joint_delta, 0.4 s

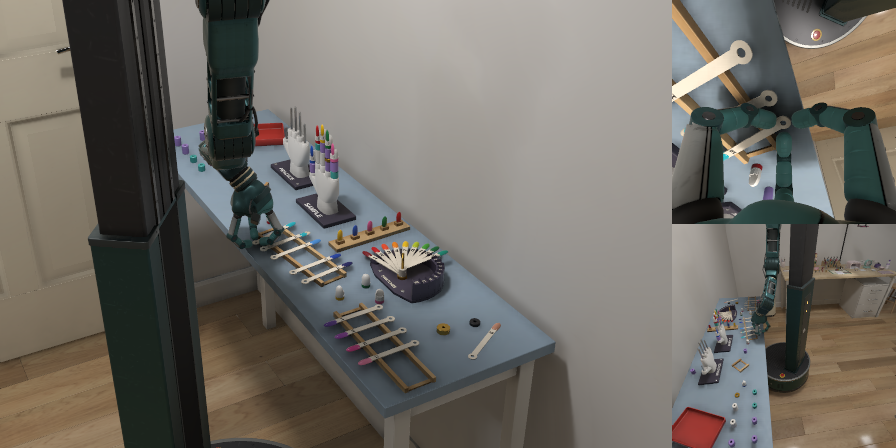R joints -113 16 50 -34 -91 -48, 17 323 790, 2 3 -100, -98 20 -2, 20, tips 0 -18 136, 16 9 137, -16 9 137. Torso joints 837. Base. Camera 444 -1397 1870, -12 85 -50, 99 13 -1

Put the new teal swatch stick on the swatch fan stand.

R495477537477520446501t500500501i500500500m501500500 B500500500
